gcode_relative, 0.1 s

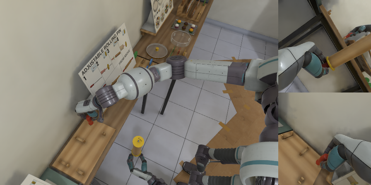R 821 167 924, 1 1 -100, 97 23 1, 13, tips 22 33 153, 24 77 155, 9 55 79. L 528 160 644, 57 -82 3, -82 -57 2, 18, tips 21 -38 153, 29 -74 155, 6 -78 155. Base. Camera 447 449 1804, 19 -52 -83, -91 -42 6

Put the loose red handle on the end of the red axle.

T1 G91 G1 X-13.5 Y-0.5 Z10.0 A0.0 B0.2 C3.5 S0.0
T2 G91 G1 X0.0 Y0.0 Z0.0 A0.0 B0.0 C0.0 S3.0
